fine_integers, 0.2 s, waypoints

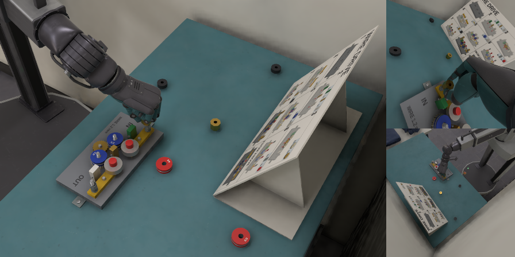R 690 45 74, -1 0 -100, 76 64 -1, 3, tips 13 30 121, 17 64 123, 7 32 76, -8 29 69, -17 30 59. Base. Camera 1230 -417 890, -41 48 -77, 75 66 1
69029,4511,7397,-13197,-28364,63,257,1344,3040,12150,1673,6394,12258,651,3199,7628,-798,2863,6863,-1659,2984,5924,0,0,0

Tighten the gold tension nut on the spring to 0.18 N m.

68959,4559,7474,-19280,-24743,10,0,1827,4713,11560,1850,4476,11744,650,3137,7347,-802,2796,6569,-1642,3035,5831,8,4,-1
